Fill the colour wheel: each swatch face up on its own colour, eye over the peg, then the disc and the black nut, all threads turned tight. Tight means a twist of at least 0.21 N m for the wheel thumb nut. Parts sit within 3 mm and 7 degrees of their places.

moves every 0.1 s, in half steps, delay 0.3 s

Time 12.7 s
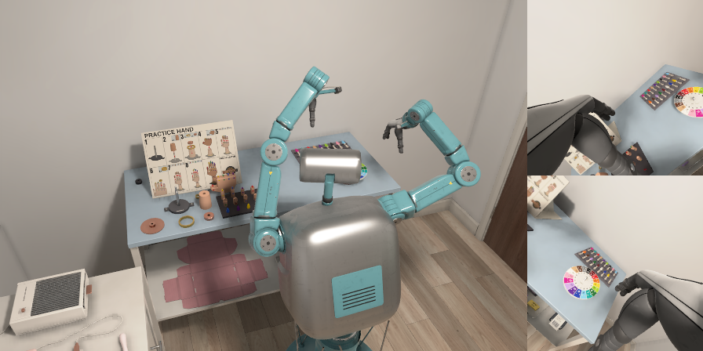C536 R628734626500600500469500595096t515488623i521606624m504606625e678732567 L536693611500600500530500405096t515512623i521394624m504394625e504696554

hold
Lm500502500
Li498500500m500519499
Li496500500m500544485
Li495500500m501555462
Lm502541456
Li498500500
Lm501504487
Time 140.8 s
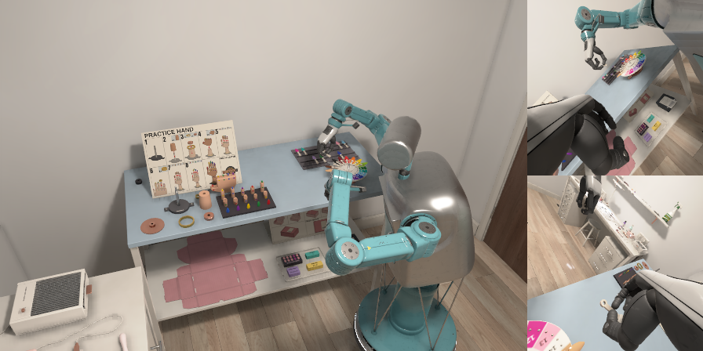C536 R563764653500600500421500439000t518535607i519553608m507543569e634753697 L559764566499600501515501401008t518469606i518437608m507456574e555738473

R539532507501426503500
R538532506501424503500
R531532505501424503500
R527530505501424503500
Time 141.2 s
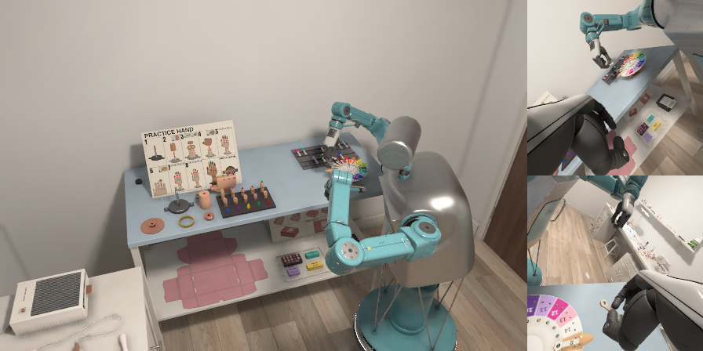C536 R570769654499600500449500414000t518535607i519553608m507543569e637757697 L559764566499600501515501401008t518469606i518437608m507456574e555738473

R521530504501424503500
R517532502501428503500
R511546501501446503500
R504556500499466502500e493490501
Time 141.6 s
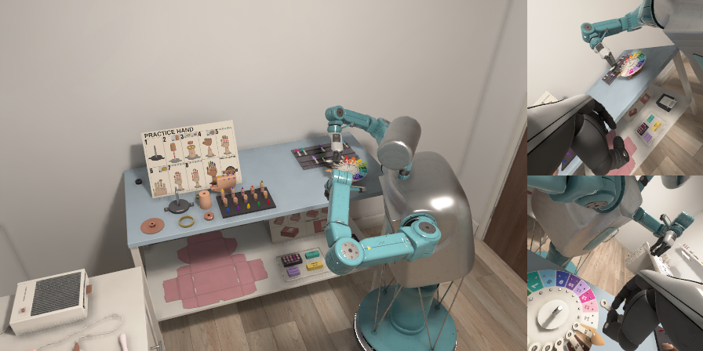C536 R577776655496600499503499400000t518535607i519553608m507543569e636758697 L559764566499600501515501401008t518469606i518437608m507456574e555738473

R502548501500482500500e502494501
R500532500
R500516500t499503499
hold
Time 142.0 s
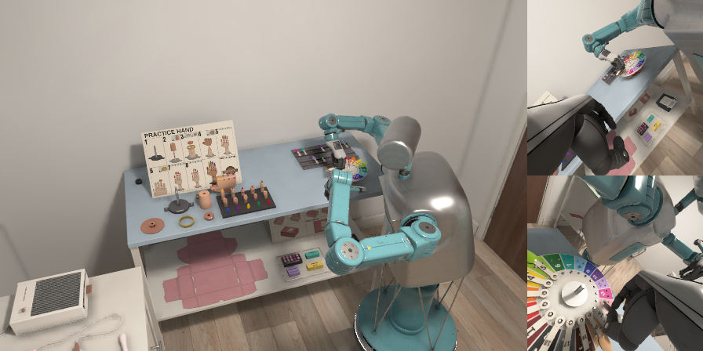C536 R579786655495600497538499407000t518535607i519553608m507543569e633754697 L559764566499600500515501401008t518469606i518437608m507456574e555738473

hold
hold
hold
hold
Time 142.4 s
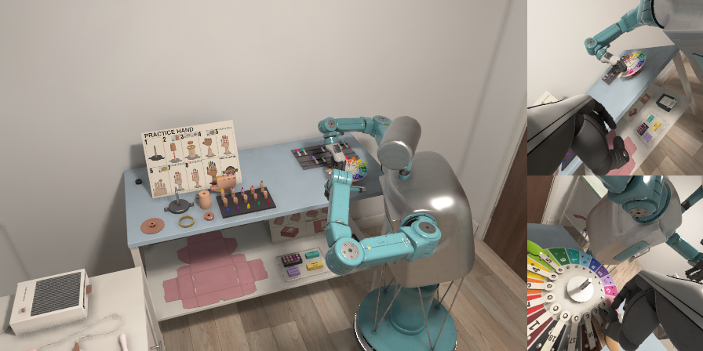C536 R579789655495600497539499408000t517535607i519553609m507543569e633754697 L559764566499600500515501401008t518469606i518437608m507456574e555738473

hold
hold
hold
R501502503503504495500
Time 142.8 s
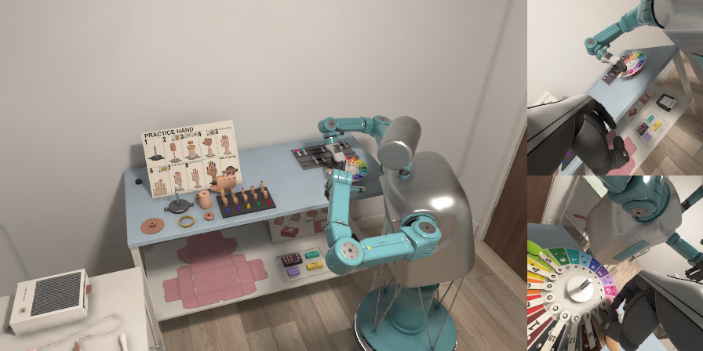C536 R579789655495600497539500408000t517535607i519553609m507543569e633754697 L559764566499600501515501401008t518469606i518437608m507456574e555738473

R500504504505508491500
R501506503504506493500
hold
R501506498
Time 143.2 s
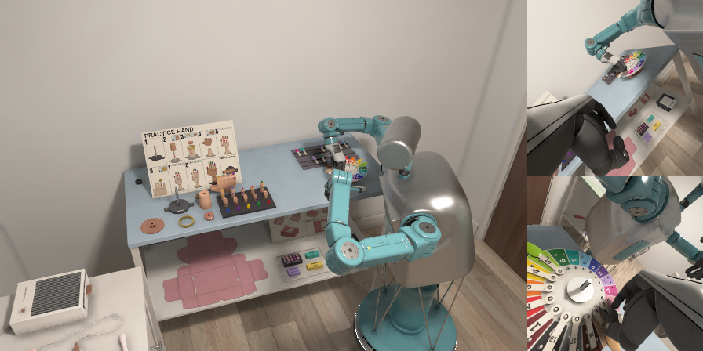C536 R579789655497600499537500407000t517535607i519553609m507543569e633754697 L559764566499600501515501401008t518469606i518437608m507456574e555738473

R499508497
R499510497
R501510498
hold
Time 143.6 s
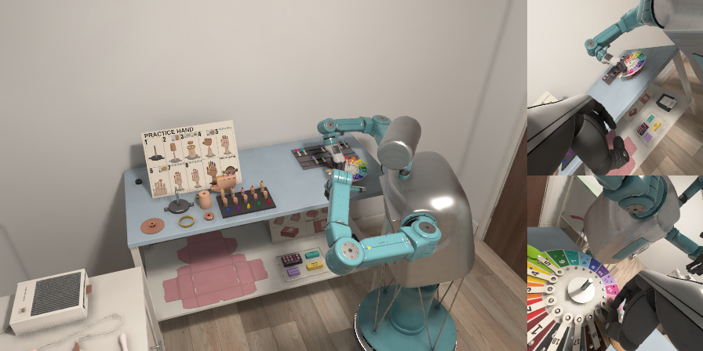C536 R579791655499600500535500406000t517535607i519553609m507543569e633754697 L559764566499600501515501401008t518469606i518437608m507456574e555738473

hold
Rt501502499i501498499 L488500487500498500500
R499500502t500501500i500499500 L473500473500496500500
R499498502t500499500i500501500 L453500451500492500500
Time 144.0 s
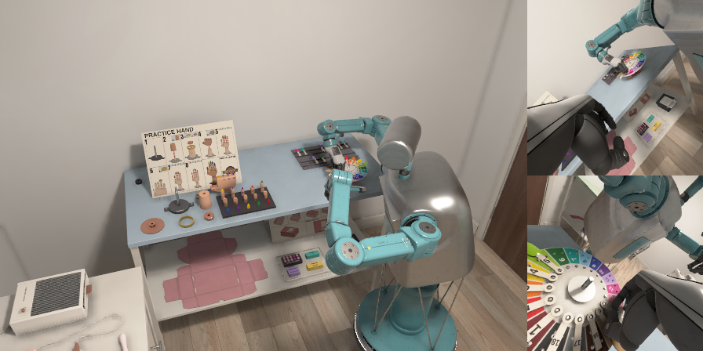C536 R579792655499600500535500406000t517535607i519553608m507543569e633754697 L559764565499600501515501401008t518469606i518437608m507456574e555738473

Rt500498500 L437500434500490500500
R500496500t500497500i500502500 L427500422500488500500
Rt500497500i500503500 L426500421498488499500
R500496500t500494500i499509499m500500502 L424500421498488499500
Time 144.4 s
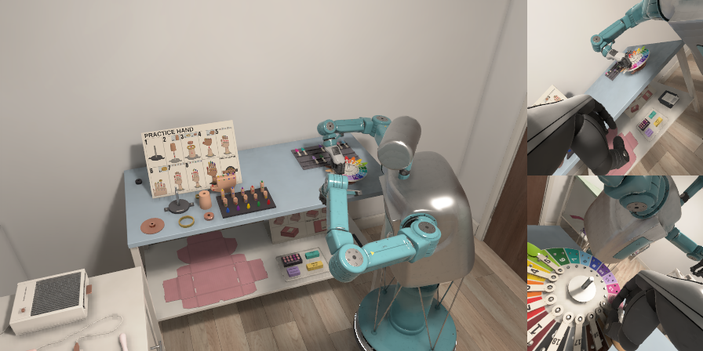C536 R579792655499600500535500406000t517535607i519554609m507543569e633754697 L552764558499600501519501402008t518469606i518437608m507456574e557740468

R500496500t501497500 L426500424498488499500
R501484498t501500500m500500504 L435502433500488500500e521504472
R499470497500502500500m500500504 L450500445500490500500e517498480
R498448499500510500500 L472500468
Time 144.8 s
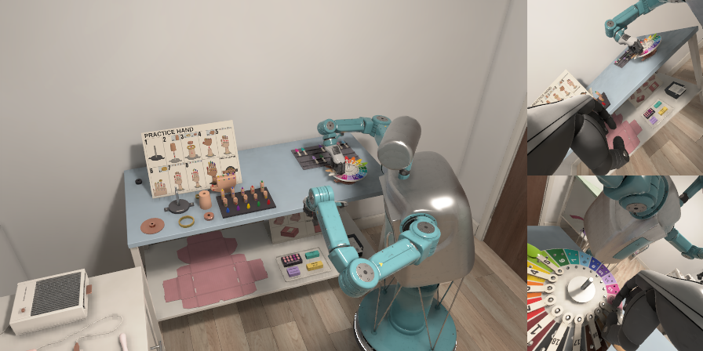C536 R579791655499600500535500406007t517530606i518560608m507543570e633754697 L536764541500600500527500404008t518469606i518437608m507456574e563744457

R496432500500522500500
R489440499500544500500
R481454497500562500500
R471462494500570500500
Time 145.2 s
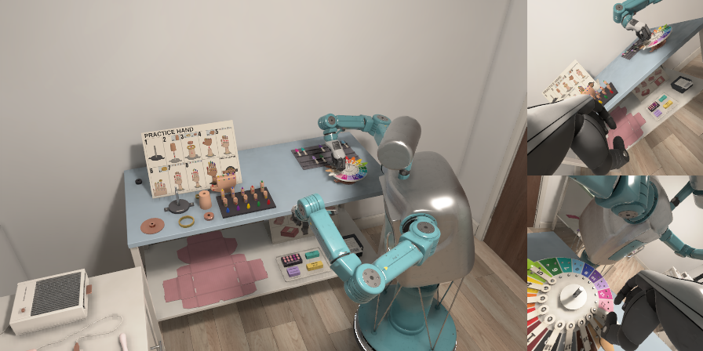C536 R579782655499600500530500405007t518531606i518564608m507543574e632753697 L527764532501600501533501405008t518469606i518437608m507456574e567745452

R463462493500572500500
R454460492498572499500
R452460493497568501500
R458468494499552502500
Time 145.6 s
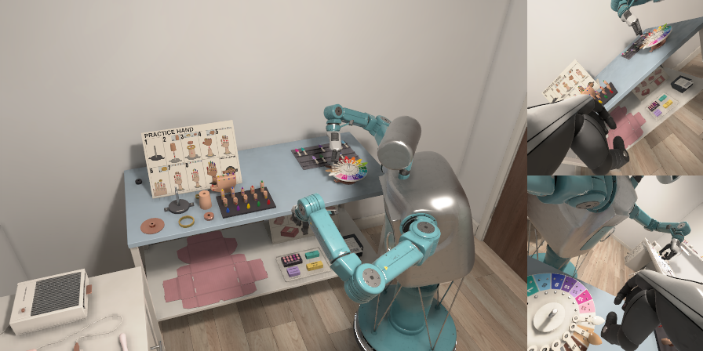C536 R574772654499600501486501401007t518531606i518564608m507543574e634755697 L527764532500600500533500405008t518469606i518437608m507456574e567745452

R470480493500536500500
R484490496500518500500
hold
hold
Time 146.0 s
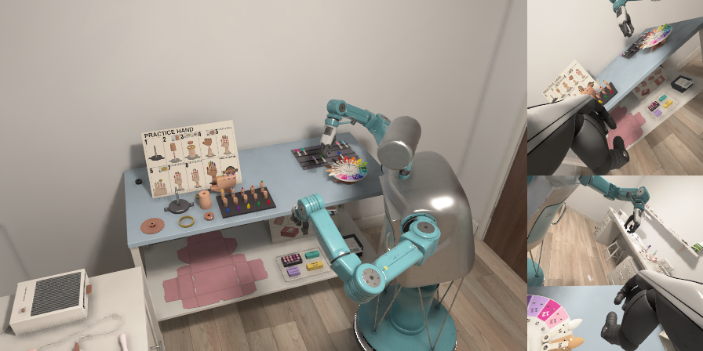C536 R565765653500600500445500416007t518531606i518564608m507543574e633752697 L527764532500600500533500405008t518469606i518437608m507456574e567745452

hold
B500500499
B501501494
B502503488
B503505482
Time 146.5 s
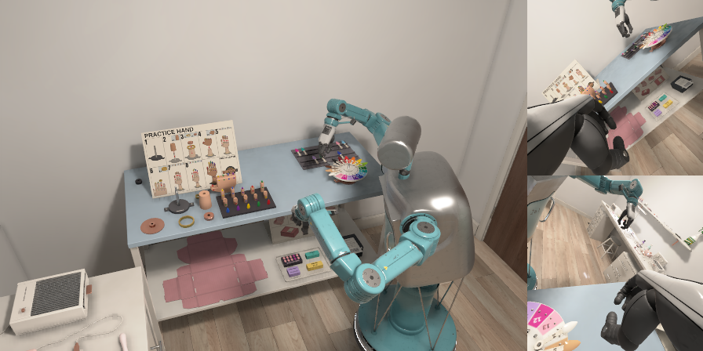C536 R563764653500600500441500419007t518531606i518564608m507543574e632751697 L527764532500600500533500405008t518469606i518437608m507456574e567745452

B504507476
B505508470
B506509465
B507511460
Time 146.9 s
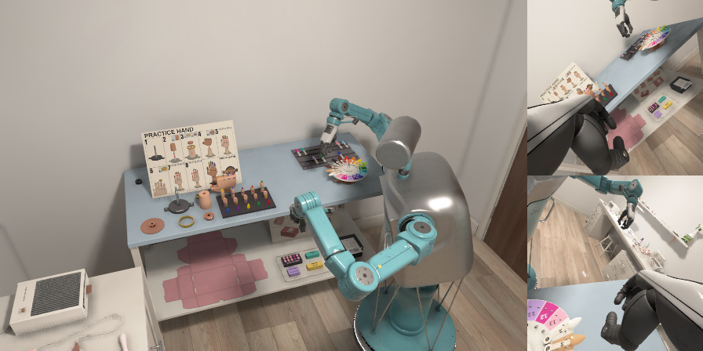C536 R566764655500600500438500422007t518531606i518564608m507543574e636751697 L525764536500600500529500404008t518469606i518437608m507456574e562745454

B508512454
B509513449
R499500502 B510515444
B511516440
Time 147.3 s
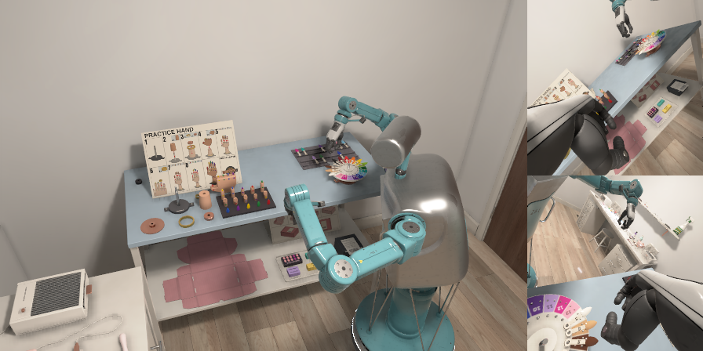C536 R575764661500600500429500429007t518531606i518564608m507543574e647751695 L520764547500600500517500402008t518469606i518437608m507456574e549745461

B512517436
B512517432
B513518428
B513519425
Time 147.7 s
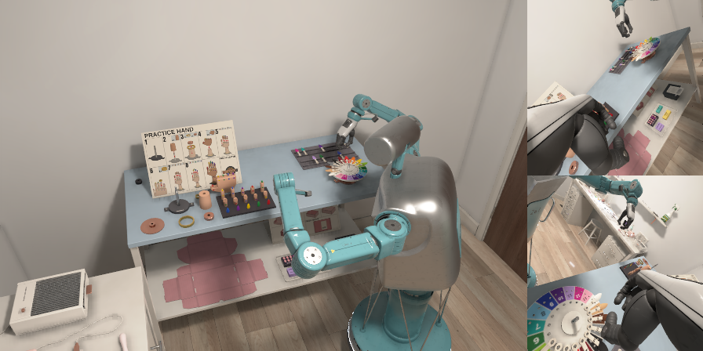C536 R589764668499600500418500443007t518531606i518564608m507543574e665751689 L515764566500600500500500400008t518469606i518437608m507456574e529745476

B514520423
B515521421
B515521419
B515521417
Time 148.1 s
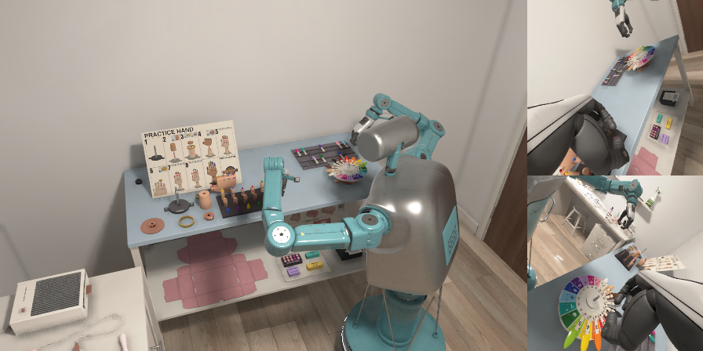C536 R608764674500600500407500463007t518531606i518564608m507543574e687751677 L513764590501600500477500403008t518469606i518437608m507456574e507745499

B515521416
B515521416
B515521417
B516521417
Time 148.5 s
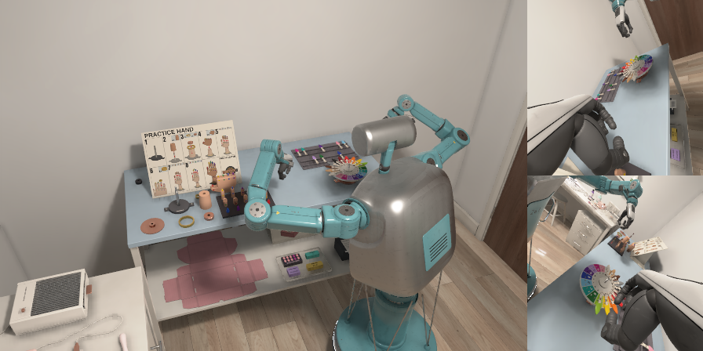C536 R631764674500600500401500487007t518531606i518564608m507543574e708751658 L518764617501600500454500411008t518469606i518437608m507456574e489745530

B515521418
B515521419
B514521421
B514520423
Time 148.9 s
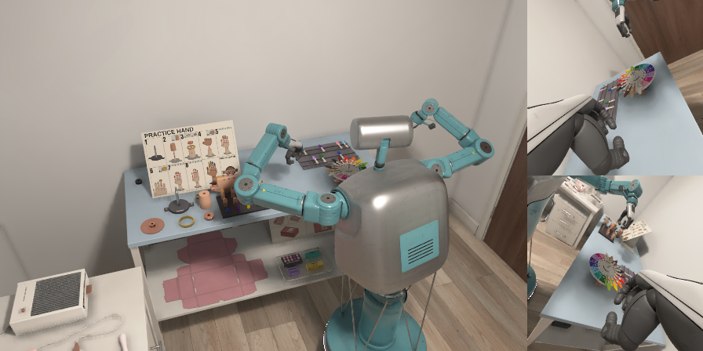C536 R653764669500600501401500513007t518531606i518564608m507543574e724751634 L530764643501600500433500426008t518469606i518437608m507456574e479745566

B514519425
B513518428
B512517432
B511517436
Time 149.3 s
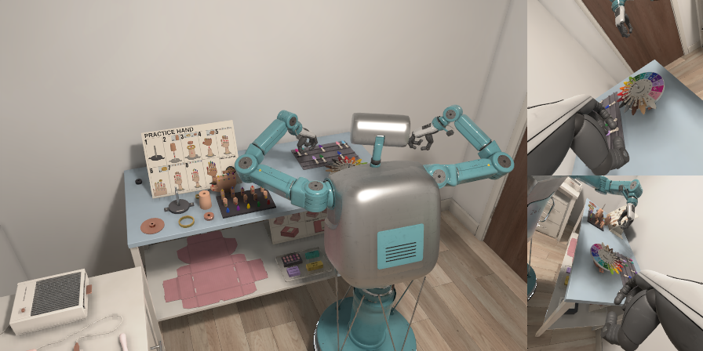C536 R672764659500600501407500536007t518531606i518564608m507543574e732751607 L546764663501600500417500444008t518469606i518437608m507456574e479745601

B511516440
B510515444
B509513449
B508512454
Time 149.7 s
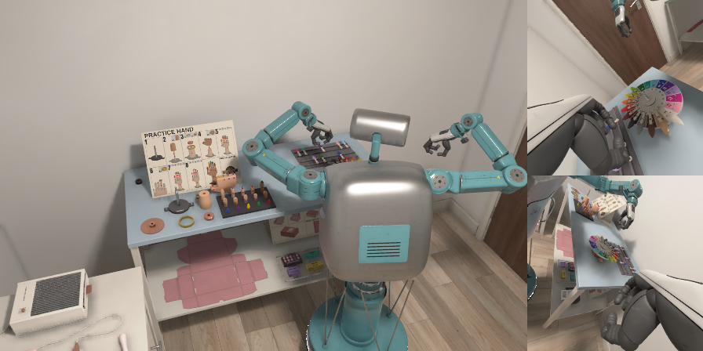C536 R686764647500600501416500555007t518531606i518564608m507543574e734751584 L564764677500600500407500463008t518469606i518437608m507456574e485745631

B507510460
B506509465
B505508471
B504507476
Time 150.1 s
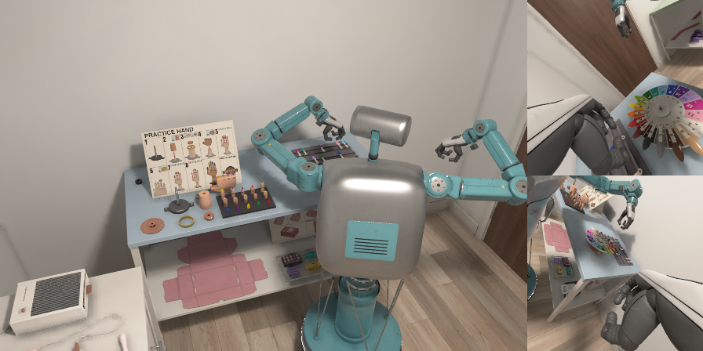C536 R695764637500600501426500567007t518531606i518564608m507543574e733751566 L578764685500600500403500477008t518469606i518437608m507456574e494745652

B503505482
B502503489
B501501495
hold
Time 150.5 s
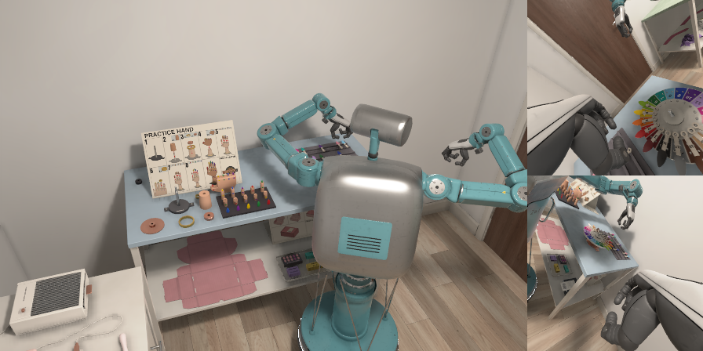C536 R699764630500600500431500573007t518531606i518564608m507543574e730751556 L587764689500600500401500486008t518469606i518437608m507456574e501745664

hold
L483512507500498500500
L460528518500494500500
L432548528500488500500
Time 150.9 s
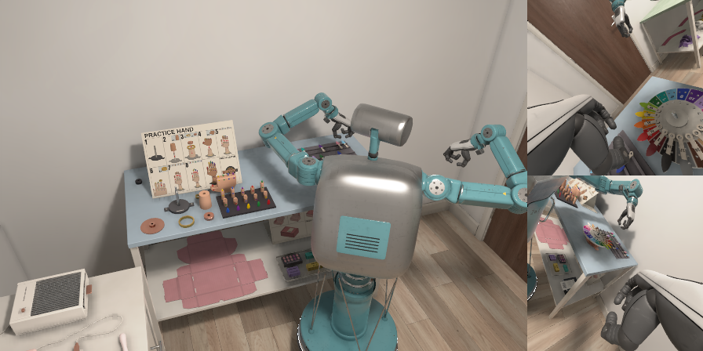C536 R700764629500600500432500574007t518531606i518564608m507543574e730751553 L589764689500600500401500487008t518469606i518437608m507456574e503745667

L414564537500482500500
L411578538500478500500
L417586534500476500500
L440592525499476502500
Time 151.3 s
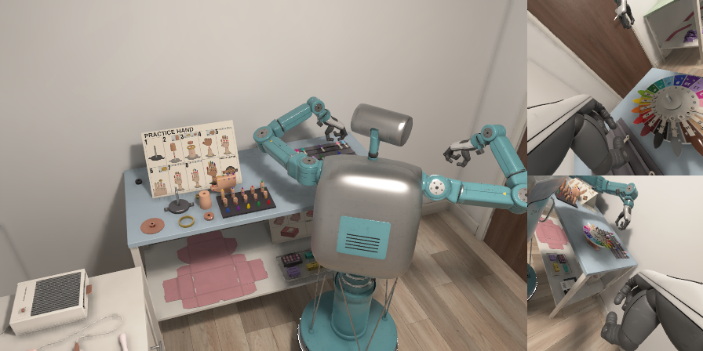C536 R700764629500600500432500574007t518531606i518564608m507543574e730751553 L578772693500600500402500481008t518469606i518437608m507456574e496748663

L462590517501480503500e470518467
L483568507e483512480
L496538500500496500500e493506492
L500516500
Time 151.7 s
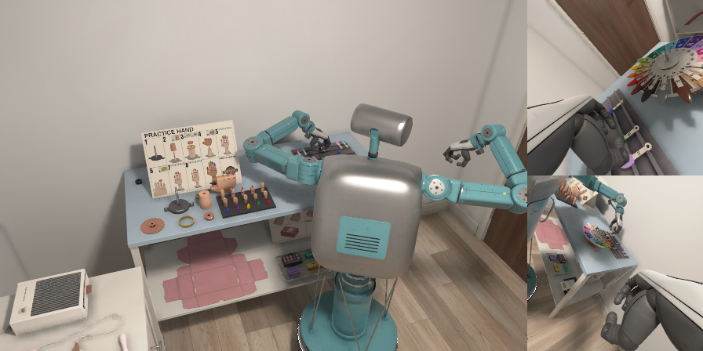C536 R699764629500600500432500574007t518531606i518564608m507543574e730751553 L563790700500600499407500464008t518469606i518437608m507456574e484755652

hold
L500500500
hold
hold
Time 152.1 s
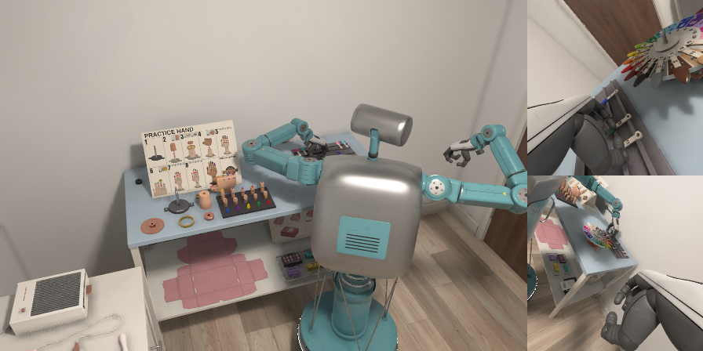C536 R700764629500600500432500574007t518531606i518564608m507543574e730751553 L562798701500600500408500461008t518469606i518437608m507456574e482756650

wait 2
L515500501502502501500
L530500502502504501500
L538500504500504500500
L534502504500504500500
L521510502
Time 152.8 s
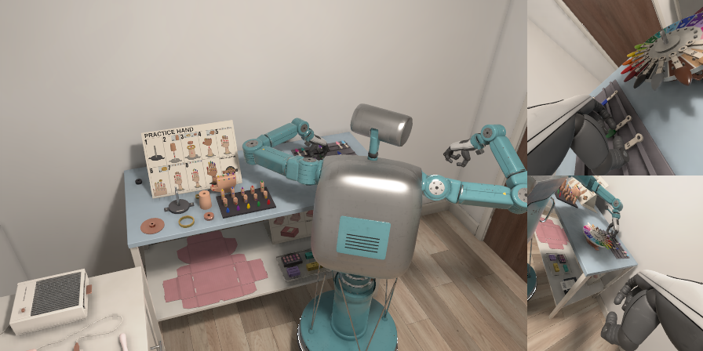C536 R700764629500600500432500574007t518531606i518564608m507543574e730751553 L564798701500600500407500462008t518469606i518437608m507456574e483756650

L506518501
L500522500
L500518500
L500510500
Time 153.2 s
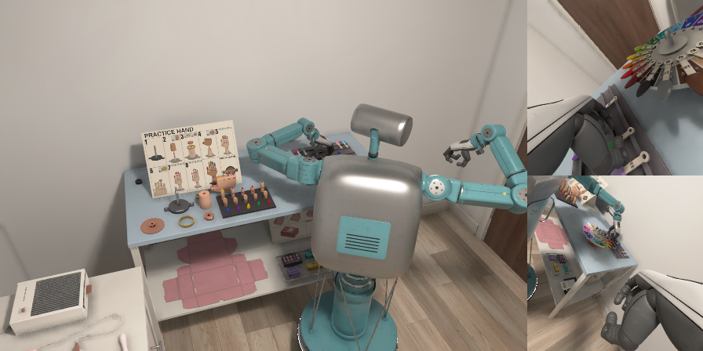C536 R700764629500600500432500574007t518531606i518564608m507543574e730751553 L570799701499600500407500464008t518469606i518437608m507456574e487758655

L500504500
hold
hold
Lt500495500i500506499
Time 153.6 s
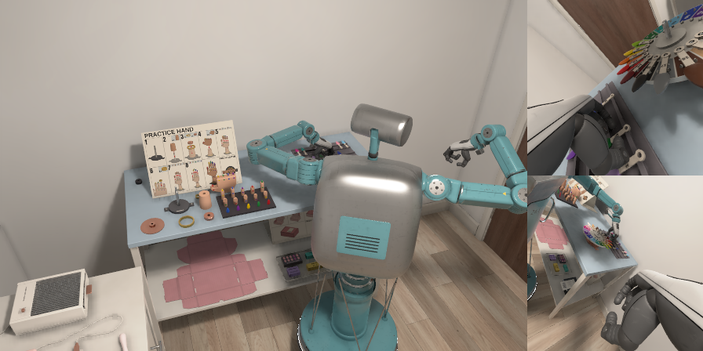C536 R700764629500600500432500574007t518531606i518564608m507543574e730751553 L570802701500600500407500464008t518469606i518437608m507456574e487759655

hold
Li501505500
Li501505500
Lt500499500i501505500
Lt500499500i500505500
Li500502500
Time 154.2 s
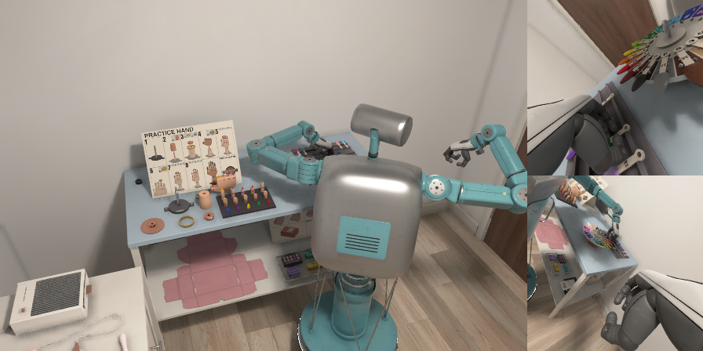C536 R700764629500600500432500574007t518531606i518564608m507543574e730751553 L569802701500600500407500464001t518465606i518442608m507456574e487759655

Lt500500499i500501499m500500499
L500492500m500500497
R503500499 L500476500t501497498i501503498
R506500496 L505448498500514500500m500500497
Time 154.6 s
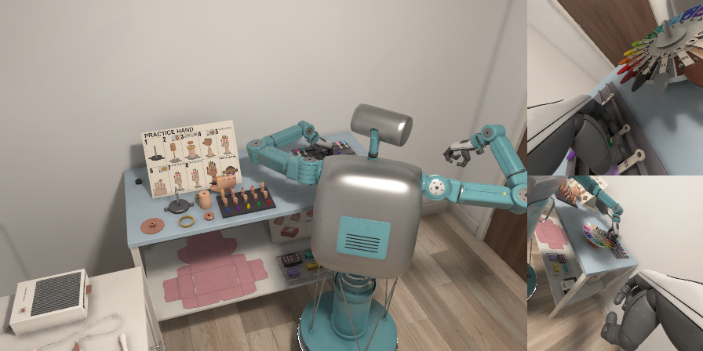C536 R700764629500600500432500574007t518531606i518564608m507543574e730751553 L570802701500600500407500464000t517465607i519446609m507456574e487759655

R508500493 L513422493500536500500t500497499i500503499m500500497
R507500495 L525410486500556500500
R504500497 L542406474500570500500e559470548
L559408463500576500500e576466554
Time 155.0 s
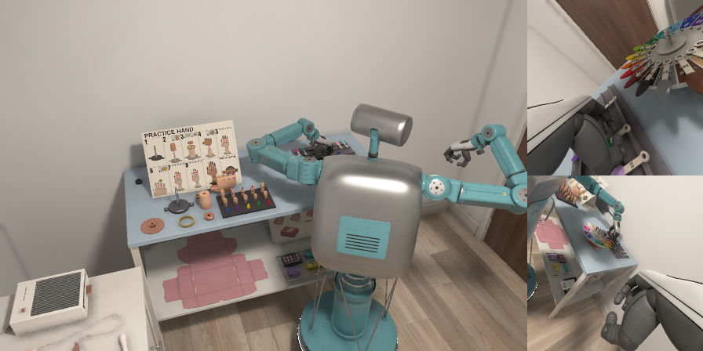C536 R700764629500600500432500574007t518531606i518564608m507543574e730752553 L570797701500600500405500468000t518465606i519446608m507456571e488758655

L573408454499576502500e592462556
L569422457499564502500
L556444466498546499500
L533468479498526499500
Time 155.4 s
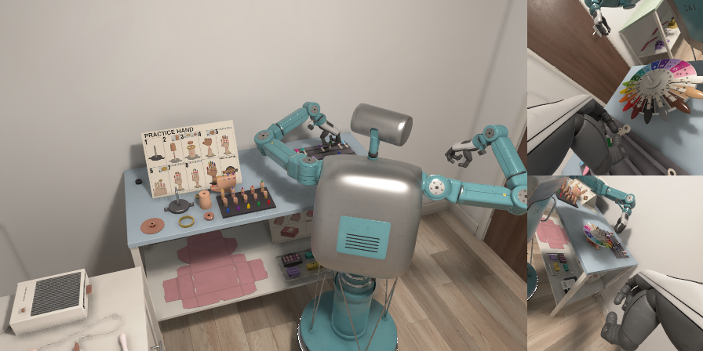C536 R701764628500600500432500574007t518531606i518564608m507543574e729752553 L578777696500600501401500515000t517465606i519446608m507456569e499752664

L513486491
hold
hold
L512506486500508500500
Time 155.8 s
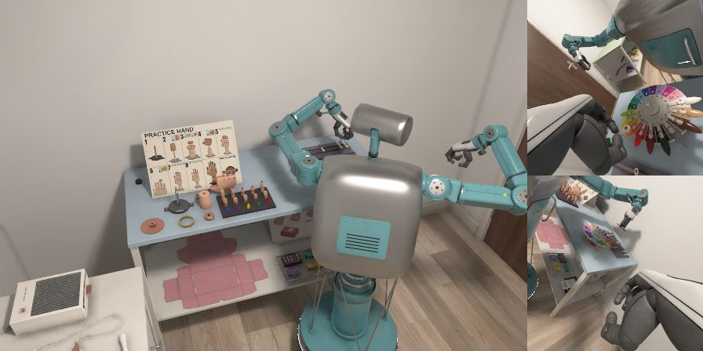C536 R701764628500600500432500574007t518531606i518564608m507543574e729752553 L590765688500600500413500549000t517465606i519446608m507456569e515746672

L525514468500520500500
L544526444500536500500
L559536425501552498500
L563542420501562498500e569518515
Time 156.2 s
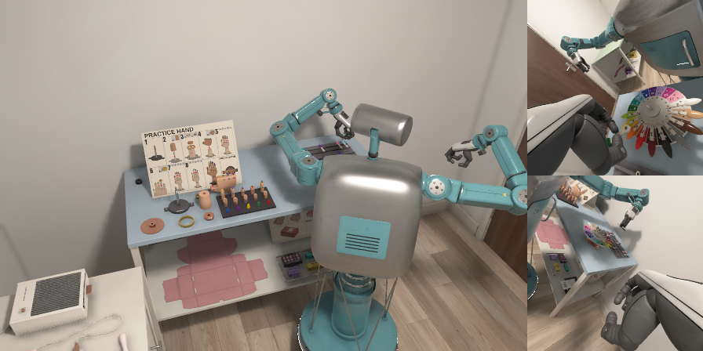C536 R701764628500600500432500574007t518531606i518564608m507543574e729752553 L591765687500600500414500552000t517465606i519446608m507456569e516746672

L558542426501568498500
L546542441502572496500
L534544455502568496500
L520554474501550498500
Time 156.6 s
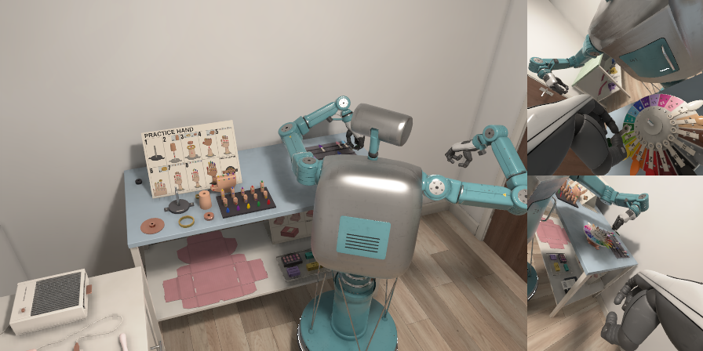C536 R701764628500600500432500574007t518531606i518564608m507543574e729752553 L602771673501600501437500578000t517465606i519446608m507456569e527750675

L508560488498530499500
L502550496
L500532500501502498500e496510500
L500514500503500499500
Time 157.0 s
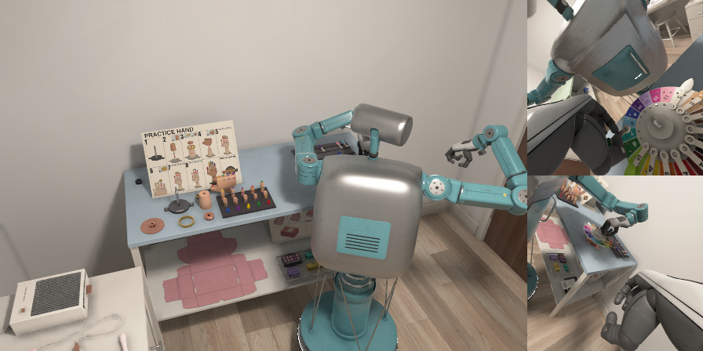C536 R701764628500600500432500574007t518531606i518564608m507543574e729752553 L610781663503600501479500598000t517465606i519446608m507456569e542755676

hold
L500500500
hold
hold
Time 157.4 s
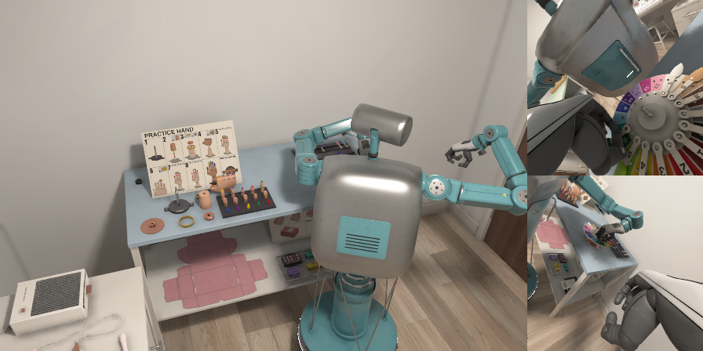C536 R701764628500600500432500574007t518531606i518564608m507543574e729752553 L610789662504600501485500599000t517465606i519446608m507456569e542759675

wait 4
L498502508499496502500
L496504516499494502500
L496504512
L498504504
